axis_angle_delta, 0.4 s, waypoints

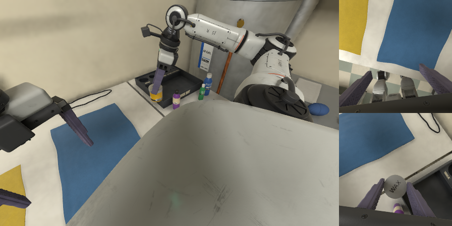R 382 -466 156, 29 17 -94, 48 -88 -1, 60. L 368 -64 201, 0 0 -100, 0 -100 0, 128. Base. Head -63 45. Camera 108 -72 476, 32 -62 -71, -89 -46 0

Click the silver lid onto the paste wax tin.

right position: 11.0 -5.3 0.7; rotation: -0.01 -0.01 -1.00 23.9; gripper: 5.0
left position: 0.0 0.0 0.0
base: 0.0 0.0 0.0
